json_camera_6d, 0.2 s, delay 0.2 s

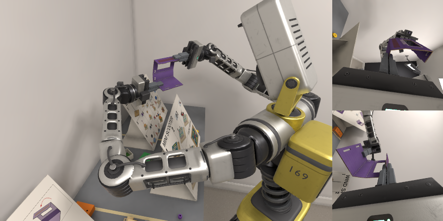R 39 -213 813, -77 30 -56, 22 -70 -68, 1. L -27 -104 808, 77 -30 56, 20 -72 -66, 1. Base. Camera 710, 3 -86 -50
{"right": {"position": [0.039, -0.213, 0.813], "rotation": [0.595, 0.650, -0.474, 0.223, -0.699, -0.679], "gripper": 0.001}, "left": {"position": [-0.027, -0.104, 0.808], "rotation": [-0.601, -0.623, 0.502, 0.199, -0.724, -0.661], "gripper": 0.001}, "base": [0.000, 0.000, 0.000]}

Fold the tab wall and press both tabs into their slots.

{"right": {"position": [0.046, -0.200, 0.811], "rotation": [0.448, 0.882, -0.147, 0.450, -0.364, -0.815], "gripper": 0.001}, "left": {"position": [-0.033, -0.118, 0.811], "rotation": [-0.623, -0.549, 0.558, 0.141, -0.780, -0.610], "gripper": 0.000}, "base": [0.000, 0.000, 0.000]}
